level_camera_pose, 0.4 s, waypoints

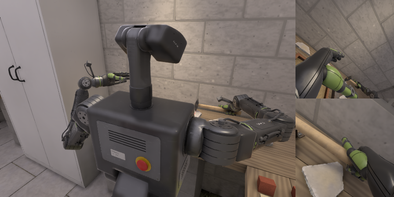R 478 569 949, -10 98 14, 34 -10 94, 0, tips 64 100 73, 22 34 64, 6 35 58, -11 33 56, -28 43 74. L -130 279 942, 99 0 -11, -11 -6 -99, 96, tips 15 12 123, 21 -106 124, 4 -106 125, -13 -107 122, -28 -104 102. Base. Camera 603, -1 41 91, 100 2 0
R620642487490598514534490594000t500500500i500500500m500500500r500500500l500500500 L467570486599500489489494401096t500500500i500500500m500500500r500500500l500500500 B500500500

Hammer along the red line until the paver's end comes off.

R613621488470592525538488592000t501496507i500501498m500502498r500501492l499499493 L467570486599501489489494401096
